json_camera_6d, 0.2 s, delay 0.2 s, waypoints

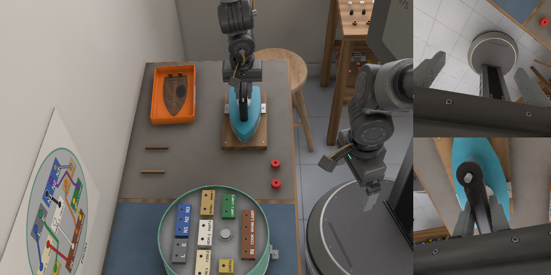R 111 -130 1434, 10 62 78, -99 0 12, 24. L 309 95 1012, 10 62 78, -27 -74 62, 110. Base. Camera 1930, -10 -62 -78
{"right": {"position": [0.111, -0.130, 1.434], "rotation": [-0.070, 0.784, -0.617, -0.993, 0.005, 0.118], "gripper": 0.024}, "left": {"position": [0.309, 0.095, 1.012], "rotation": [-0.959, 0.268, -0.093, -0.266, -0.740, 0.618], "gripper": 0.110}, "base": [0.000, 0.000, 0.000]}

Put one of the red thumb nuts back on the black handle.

{"right": {"position": [0.109, -0.142, 1.416], "rotation": [-0.078, 0.785, -0.615, -0.992, -0.001, 0.124], "gripper": 0.043}, "left": {"position": [0.309, 0.094, 1.012], "rotation": [-0.959, 0.268, -0.093, -0.267, -0.740, 0.618], "gripper": 0.110}, "base": [0.001, 0.000, 0.000]}
